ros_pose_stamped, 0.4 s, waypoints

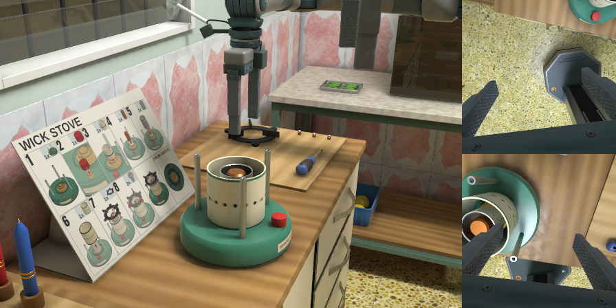R 599 -110 1082, 0 0 -100, -32 -95 0, 107. L 436 273 1319, 0 0 -100, 0 -100 0, 128. Base. Camera 563 993 1455, 6 -92 -38, -100 -6 0
right_pose: {position: {x: 0.5987, y: -0.1105, z: 1.0821}, orientation: {x: -0.987, y: 0.161, z: 0.000, w: 0.002}}
right_gripper: {position: 0.1070}
left_pose: {position: {x: 0.4360, y: 0.2730, z: 1.3188}, orientation: {x: 1.000, y: 0.000, z: -0.001, w: 0.000}}
left_gripper: {position: 0.1280}
base: {forward: 0.0000, left: 0.0000, turn_left: 0.000}

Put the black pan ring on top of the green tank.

right_pose: {position: {x: 0.5806, y: -0.2670, z: 1.0419}, orientation: {x: -0.986, y: 0.169, z: 0.001, w: 0.002}}
right_gripper: {position: 0.0930}
left_pose: {position: {x: 0.4354, y: 0.2734, z: 1.3186}, orientation: {x: 1.000, y: 0.000, z: -0.001, w: 0.000}}
base: {forward: -0.0001, left: 0.0001, turn_left: 0.000}
